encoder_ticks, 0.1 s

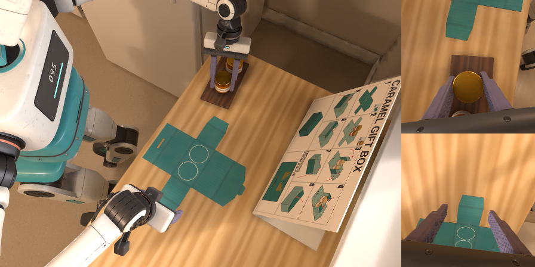R joints 125 71 -122 123 -77 70 -12, 397 -259 69, 13 22 -97, -86 50 0, 85. L joints 80 31 -72 71 95 -89 -61, 555 132 39, -6 -34 -94, -98 18 0, 52. Torso joints 309. Base. Camera 526 -416 925, -4 39 -92, 100 3 -3
3469,2858,655,3452,1167,2848,1913,85,2955,2399,1229,2851,3133,1031,1348,52,309,0,0,2048

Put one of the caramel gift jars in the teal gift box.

3469,2859,655,3451,1167,2848,1912,85,2971,2370,1237,2888,3132,1020,1418,42,309,0,0,2048
